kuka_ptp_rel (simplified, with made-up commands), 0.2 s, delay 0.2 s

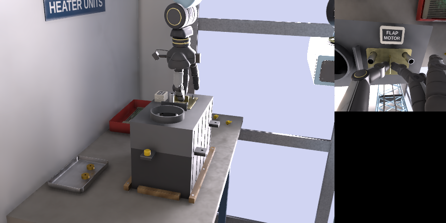R joints -35 39 -29 123 30 27 74, 581 70 271, -2 -9 -100, 0 -100 9, 0, tips 0 -13 175, 30 108 171, 0 9 178, -30 95 176. Torso joints 657. Base. Camera 276 1221 651, 28 -89 -35, -95 -30 2

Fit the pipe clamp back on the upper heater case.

PTP_REL {A1 0.00, A2 -0.09, A3 -0.08, A4 0.00, A5 -0.07, A6 0.08, A7 -0.01}
GRIP(4.4)
SET_thumb({thumb_x 0.0, thumb_y -3.9, thumb_z 0.3})
SET_middle({middle_x 0.0, middle_y 3.6, middle_z 0.0})
SET_ring({ring_x 0.0, ring_y 1.2, ring_z -0.6})
